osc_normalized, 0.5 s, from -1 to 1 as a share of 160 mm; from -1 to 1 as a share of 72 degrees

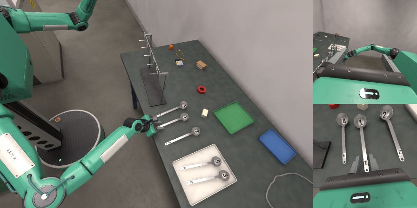R 705 -436 15, 77 1 -64, 1 -100 0, 28. L 574 72 500, -20 -98 -7, -97 20 11, 110. Base. Camera 500 -713 773, 27 47 -84, 92 -38 8

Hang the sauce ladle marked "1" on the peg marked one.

[-0.055, 0.008, 0.024, 0.000, 0.000, 0.000, 1.00, 0.000, 0.000, 0.000, 0.000, 0.000, 0.000, -1.00, 0.000, 0.000, 0.000]
